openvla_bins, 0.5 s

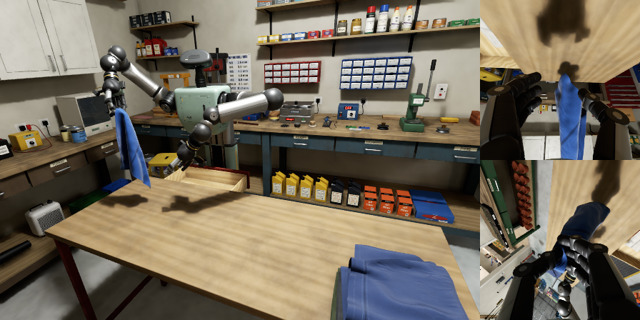R -539 -207 1081, 20 96 -18, 14 16 98, 0, tips 0 -4 142, 23 5 144, 0 14 147, -23 6 145. L -291 35 1126, -60 63 50, -40 32 -86, 59, tips 0 39 145, 23 -38 147, 0 -38 147, -23 -38 147. Base. Camera 1463, -5 -93 -37

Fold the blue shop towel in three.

127 128 129 126 72 140 0 128 128 128 128 128 128 128 128 128 128 128 128 121 127 124 132 123 136 120 128 128 128 128 128 128 128 128 128 128 128 128 128 128 128
